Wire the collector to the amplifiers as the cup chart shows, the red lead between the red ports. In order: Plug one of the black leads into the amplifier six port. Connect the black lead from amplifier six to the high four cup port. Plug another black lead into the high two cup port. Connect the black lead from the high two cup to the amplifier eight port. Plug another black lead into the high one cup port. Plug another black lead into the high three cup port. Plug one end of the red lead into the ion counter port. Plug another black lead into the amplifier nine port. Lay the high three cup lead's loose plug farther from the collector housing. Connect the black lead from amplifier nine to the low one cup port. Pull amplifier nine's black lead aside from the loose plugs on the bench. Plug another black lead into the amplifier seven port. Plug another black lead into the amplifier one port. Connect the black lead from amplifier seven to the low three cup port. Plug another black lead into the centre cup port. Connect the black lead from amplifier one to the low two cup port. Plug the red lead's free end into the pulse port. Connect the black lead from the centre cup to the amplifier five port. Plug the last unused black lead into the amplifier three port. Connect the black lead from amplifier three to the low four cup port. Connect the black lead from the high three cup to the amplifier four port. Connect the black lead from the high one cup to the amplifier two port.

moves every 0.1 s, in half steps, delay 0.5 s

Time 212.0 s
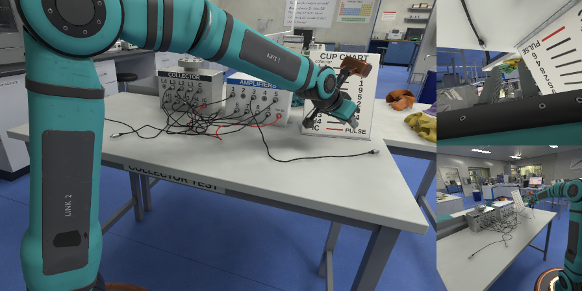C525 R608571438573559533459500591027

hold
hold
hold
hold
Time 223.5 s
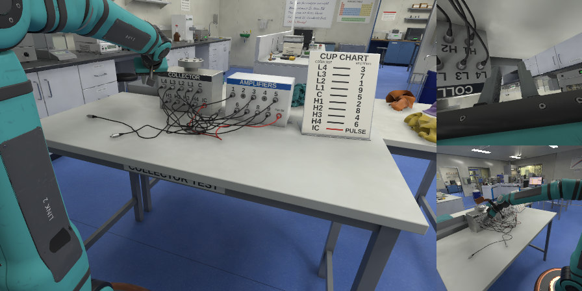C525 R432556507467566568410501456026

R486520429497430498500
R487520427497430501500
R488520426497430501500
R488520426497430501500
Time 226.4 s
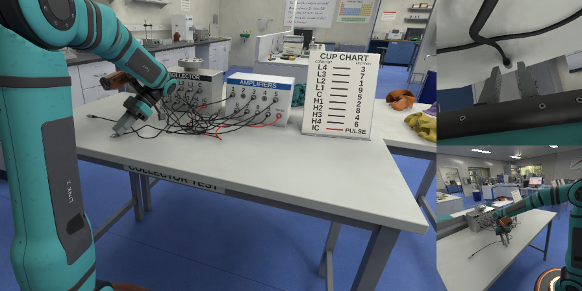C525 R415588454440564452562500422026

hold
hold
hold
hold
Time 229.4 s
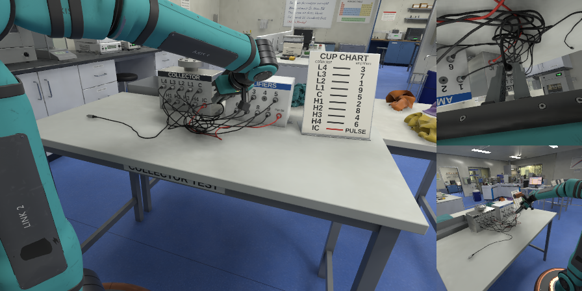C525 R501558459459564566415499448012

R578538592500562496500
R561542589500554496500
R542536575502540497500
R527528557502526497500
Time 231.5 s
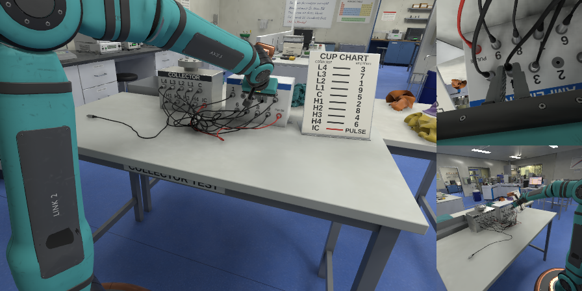C525 R542565487527564572407500536012

R504496516
R504496516
hold
hold
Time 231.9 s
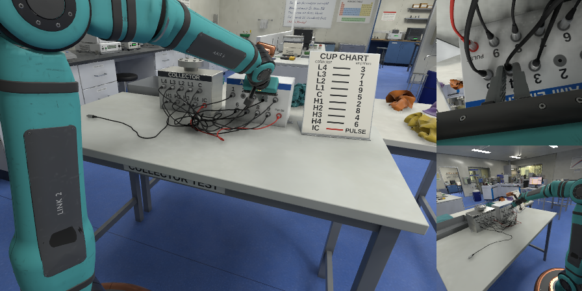C525 R544565490527564572406500535012

R500498504
R497498501500500500500
R498498499
hold
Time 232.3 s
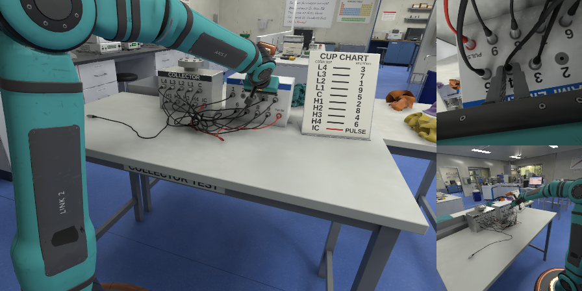C525 R544565492527564572406500535012

hold
R497498501500500500511
hold
hold
hold
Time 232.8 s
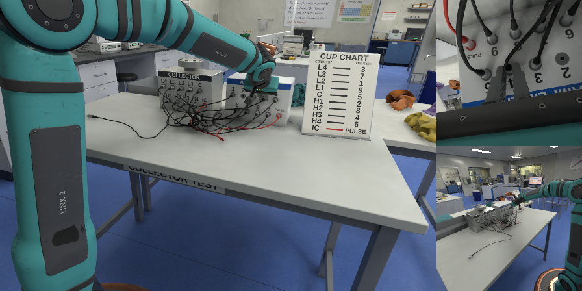C525 R544565492527564572406500535012

R496494495
R491482488500498500500
R478468478500496500500
R453454470500488500500
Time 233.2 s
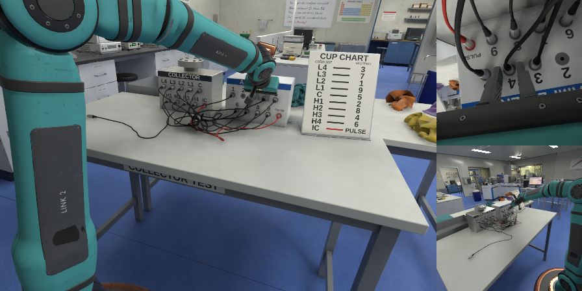C525 R544565492526564572406500535023

R425446470501480498504
R398450477503472499500
R377460488502468501500
R364474499502464501500
R360484506502462501500
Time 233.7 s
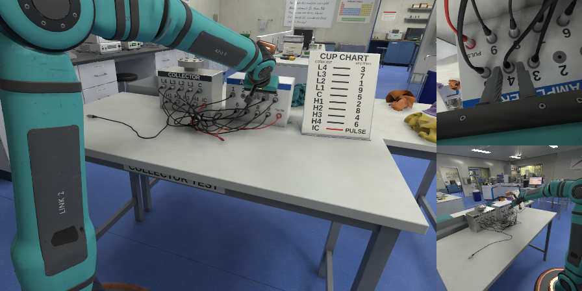C525 R543563491526565572406499534023

R357492511502460501500
R356500513502458501500
R356504513502456501500
R356508513502454501500
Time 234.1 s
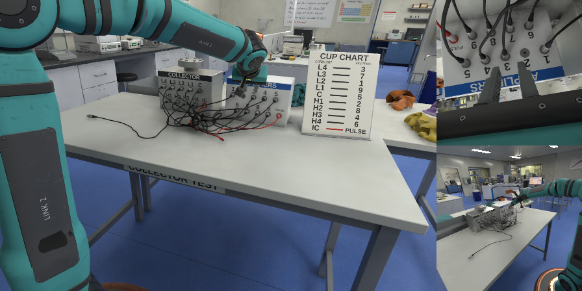C525 R528555487516564576402500521027

R358512512502454501500
R358514512503452502500
R358516509502452504500
R356518508502452504500
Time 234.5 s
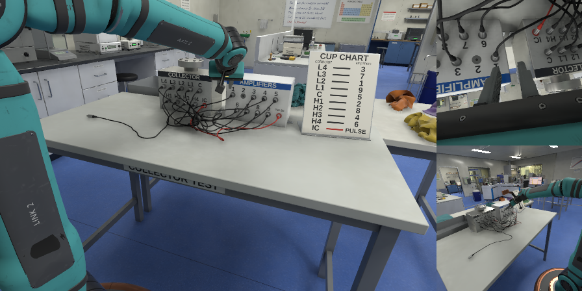C525 R500553489496563578400500495027

R357518506501452503500
R360520506501452503500
R360522506501452503500
R360522506501452503500
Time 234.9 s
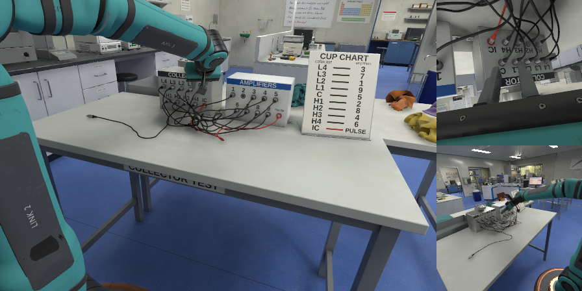C525 R479555491478562575404501471027

R360522506502454504500
R361522504502454504500
R362522505501456503500
R362520505501456503500
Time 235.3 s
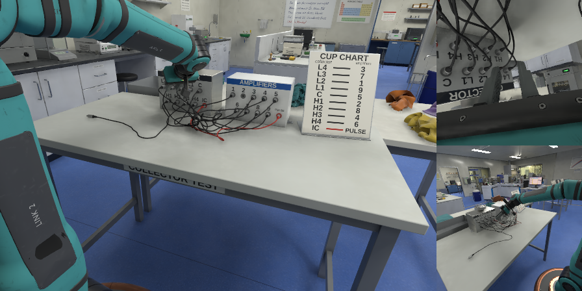C525 R454559493457562566416500446027

R364520506501458503500
R364524506501458503500
R366528507501460503500
R370534507501464503500
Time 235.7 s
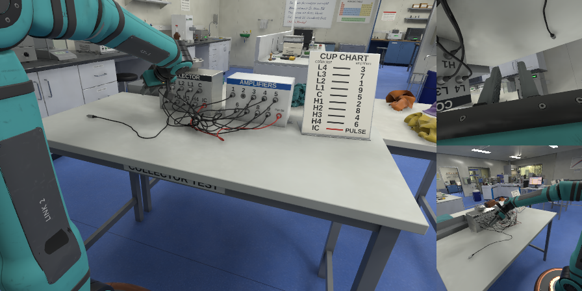C525 R430563494440560553434500425027

R387542508501468503500
R408548506501474503500
R440544504499482502500
R464536502499490502500
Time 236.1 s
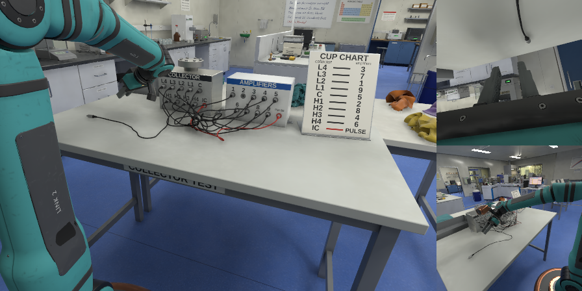C525 R407567496429560536455500411027

hold
R494508499
hold
hold
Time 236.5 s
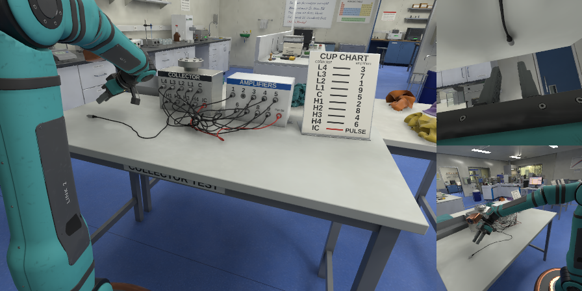C525 R387574497422559522473501404027

hold
hold
hold
R504496498
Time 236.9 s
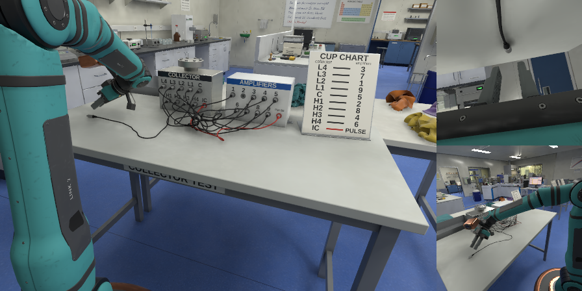C525 R382579498421559518477500403027

hold
hold
R502498497
hold
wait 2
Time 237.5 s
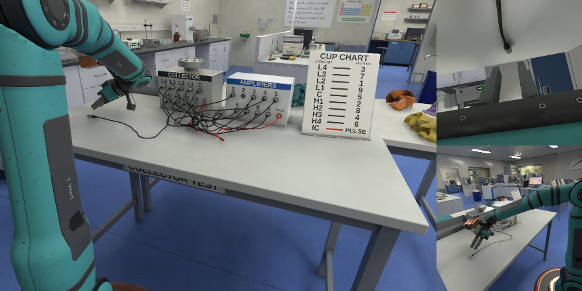C525 R382579498421559518477500403027

R483512502
R466526503
R458538505
R465538505
R477534503
R488530500
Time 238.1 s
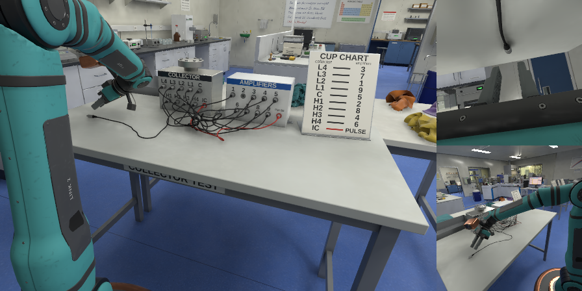C525 R382579498421559518477500403027

R497520498501500503500
R499510497
hold
hold
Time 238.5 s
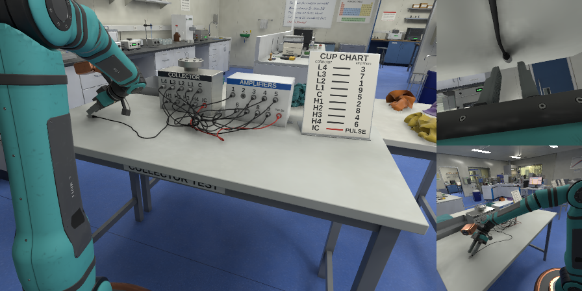C525 R376586499421559518478500403027

hold
R501498498500500500473
hold
hold
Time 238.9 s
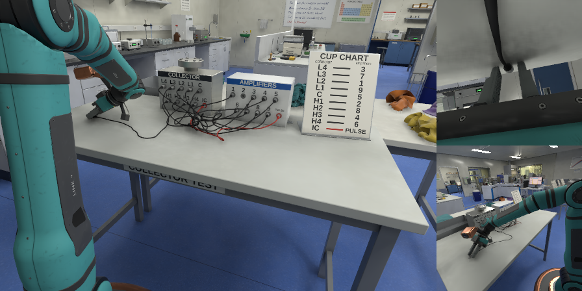C525 R375589499421558518478500403027

hold
hold
hold
R504482498
R511464497500504500500
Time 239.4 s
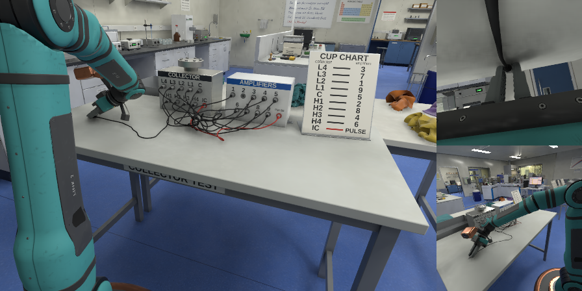C525 R375589499421558518478500403012

R533442491500512500500
R558430488501520498500
R587430482501528498500
R607438479501534498500
R620450478500540500500
R627458477500542500500
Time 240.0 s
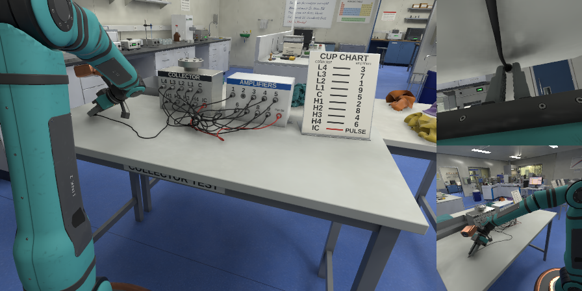C525 R376585499421558520475500403012

R632466478500544500500
R633470479501546498500
R633472479501548498500
R634474477501548498500
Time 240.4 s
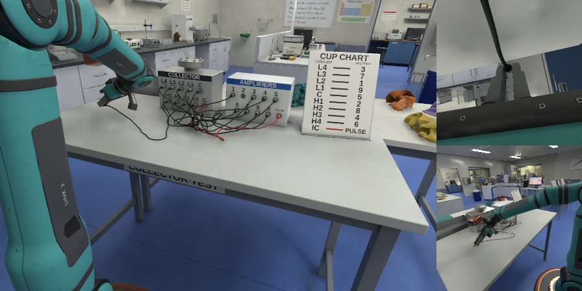C525 R393574496426558534458500409012

R636474478501550498500
R638474479501550498500
R638472479499552497500
R638472479499552497500
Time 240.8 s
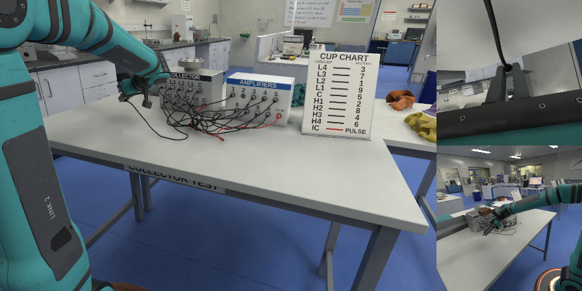C525 R413569492436558550438499422012

R639472477499552497500
R639472477501550498500
R640472478501550498500
R640472478501550498500
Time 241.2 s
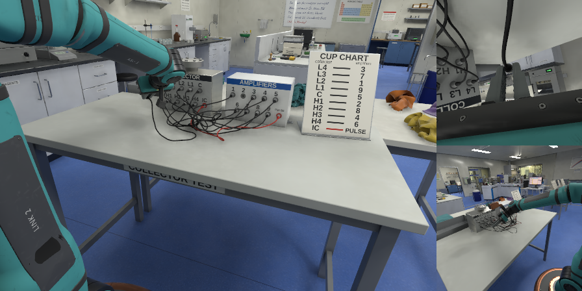C525 R437565489453558567418499443012

R639474477499550497500
R640476475499548497500
R640476475499546497500
R640478478501544498500
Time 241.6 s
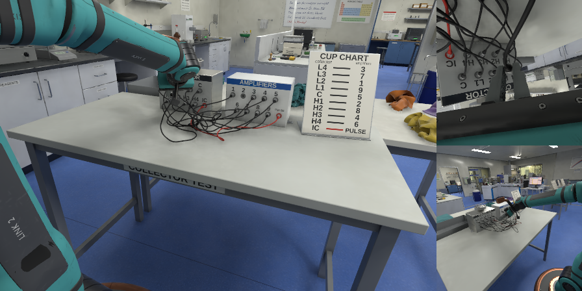C525 R461560485475558577405499470012

R635486484501542498500
R627496493499538497500
R609512515499534497500
R591526539499530497500
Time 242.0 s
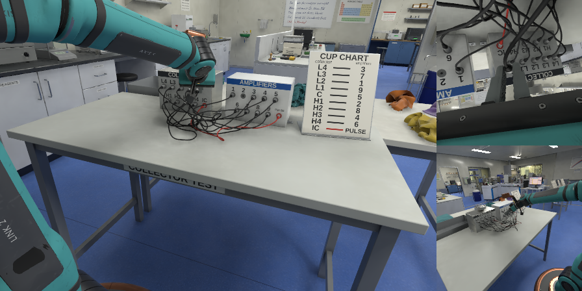C525 R485556481498558581400499498012

R570540562501522498500
R553544575501516498500
R537542571
R523532555
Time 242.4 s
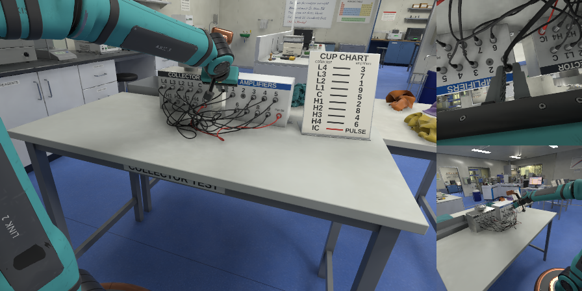C525 R508554478517558580402499521012

R511516532
hold
hold
hold
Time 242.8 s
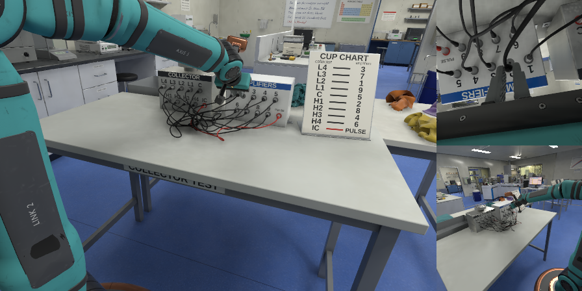C525 R520561489527558577406500534012

hold
hold
hold
R496498500
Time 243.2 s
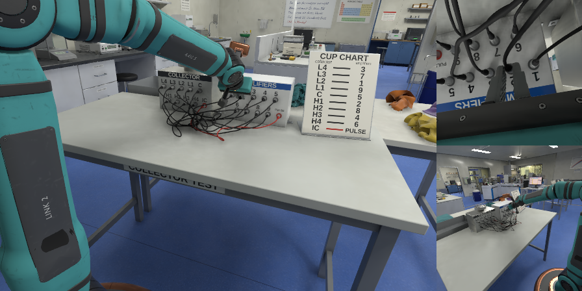C525 R523564495528558576406500535012

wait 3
R502500504499500502500
R505500508499502502500
R507500516
R507498520
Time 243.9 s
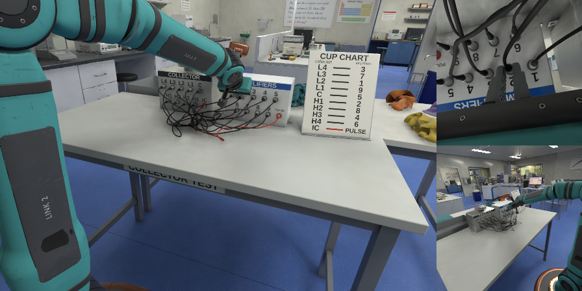C525 R522564495528558576406500534012

R507498520501500498500
R506496517503500499500
R504496516
R504496516
hold
